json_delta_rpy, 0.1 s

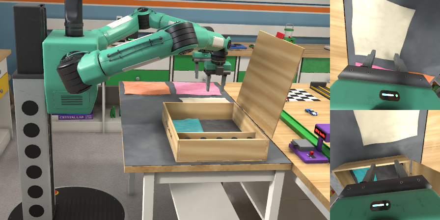R 666 -7 146, 0 9 -100, 100 1 0, 55. L 665 214 145, 1 -9 -100, -100 -1 -1, 55. Base. Camera 175 -1674 628, 15 93 -33, 99 -14 5

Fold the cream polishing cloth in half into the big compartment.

{"right": {"position": {"x": 5.5, "y": 16.6, "z": -2.3}}, "left": {"position": {"x": 5.5, "y": 16.7, "z": -2.2}}}
